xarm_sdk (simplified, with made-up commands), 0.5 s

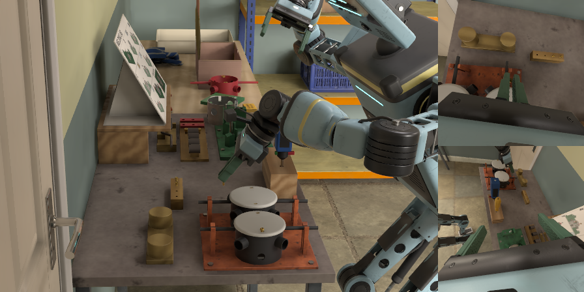R 324 -281 1170, 45 62 -64, 89 -24 40, 110. L 591 150 957, 56 -17 -81, -29 -96 0, 8. Camera 950 1637 1630, -21 -91 -37, -98 22 2
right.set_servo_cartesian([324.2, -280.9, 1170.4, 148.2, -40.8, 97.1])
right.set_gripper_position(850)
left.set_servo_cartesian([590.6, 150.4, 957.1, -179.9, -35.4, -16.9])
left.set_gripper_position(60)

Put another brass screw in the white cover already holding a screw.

right.set_servo_cartesian([324.0, -281.0, 1170.6, 148.2, -40.7, 97.1])
left.set_servo_cartesian([529.5, 236.1, 954.8, -179.7, -35.2, -10.7])
left.set_gripper_position(0)
